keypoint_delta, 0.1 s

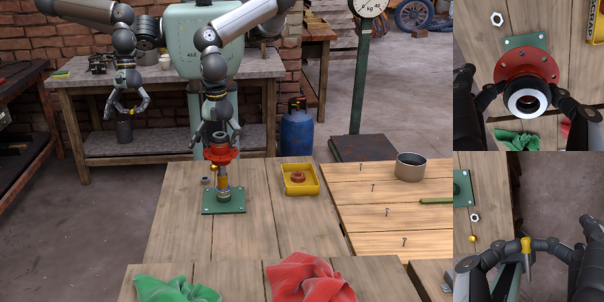R -339 503 1222, 1 96 -28, -100 1 0, 8, tips 0 -17 129, 23 78 145, 0 9 130, -23 78 145. L -44 549 1072, 3 100 1, 97 -2 -22, 52, tips 0 34 145, 23 -80 145, 0 -36 146, -23 -87 141. Base. Camera 1544, -2 47 88, 100 5 0

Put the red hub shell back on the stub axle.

R500500500492500500507500500t500511493i500501500m500487493r500501500 L500530500486500504515499497t500467488i500500500m500548480r500500500 B500500500
